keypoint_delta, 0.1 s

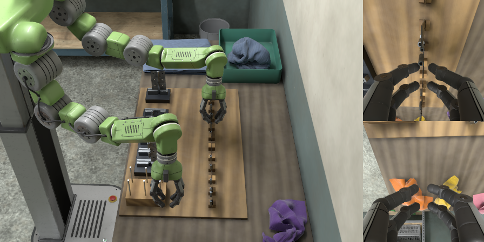R -62 1152 890, -1 97 -26, 100 0 -4, 13, tips 18 -15 146, 18 14 147, -18 15 147, -18 -14 147. L 104 1229 1351, -2 97 -26, 100 1 -4, 14, tips 18 15 147, 18 -15 147, -18 -15 146, -18 15 147. Base. Camera 1369, -1 68 74, 100 2 0

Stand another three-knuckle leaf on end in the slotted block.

R500500500504500500495500500t500501500i500500500m500499500r500500500 L500537500496500501505500500i500500500m500500500r500500500 B500500500
